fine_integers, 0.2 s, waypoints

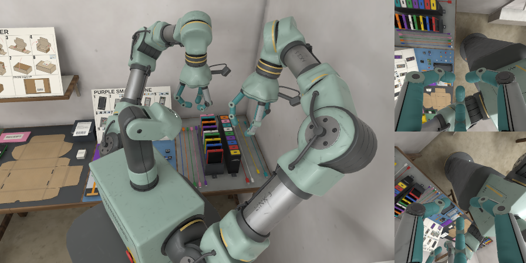R 320 -40 559, -26 2 -96, -96 10 26, 43, tips 0 -30 146, 26 14 147, -26 14 147. L 287 144 530, 1 0 -100, 5 -100 0, 21, tips 0 19 133, 16 -9 132, -16 -9 132. Base. Camera -118 -382 1002, 47 59 -66, 80 -61 2
31989,-3957,55858,19753,-21831,-2854,4304,0,-2958,14627,2569,1445,14660,-2572,1446,14661,28677,14435,53043,31401,790,97,2150,0,1875,13284,1625,-920,13221,-1632,-939,13225,0,0,0

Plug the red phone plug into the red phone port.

32042,-3965,55831,19745,-21825,-2859,4304,0,-2975,14631,2603,1456,14670,-2603,1456,14670,33649,14995,48471,31142,4673,816,2175,0,1860,13201,1646,-942,13237,-1651,-960,13241,8,-16,-4
